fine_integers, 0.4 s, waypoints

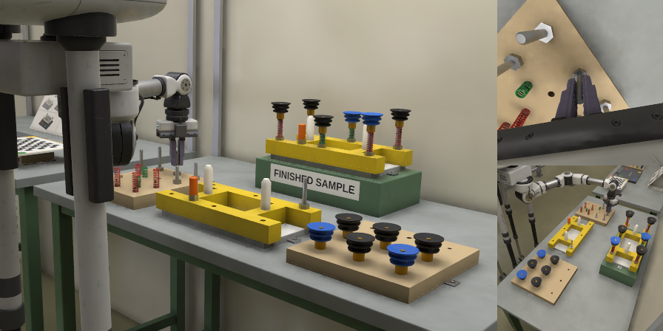R 745 391 41, 0 0 -100, 92 -39 0, 10. Base. Camera -397 -976 407, 71 67 -21, 69 -72 2
74473,39148,4125,-26213,-17295,-20,955,0,0,0

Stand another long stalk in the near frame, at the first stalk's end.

74465,39149,5224,-26211,-17293,-18,11,11,-5,2
